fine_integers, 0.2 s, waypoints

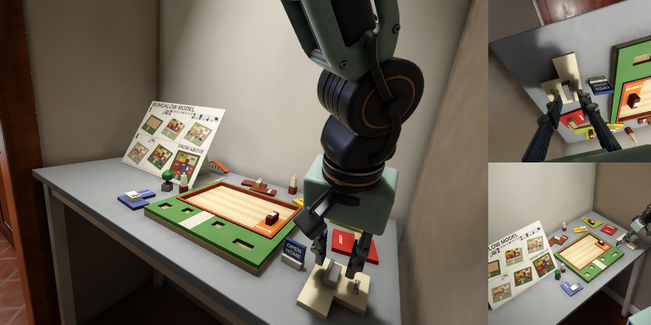R 598 -239 54, 41 11 -90, -26 97 0, 36. Base. Camera 255 -361 283, 66 71 -24, 74 -66 10
59783,-23880,5436,-3565,26761,833,3616,0,0,0

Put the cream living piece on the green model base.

59830,-23792,4136,-3581,26754,813,3616,0,1,0
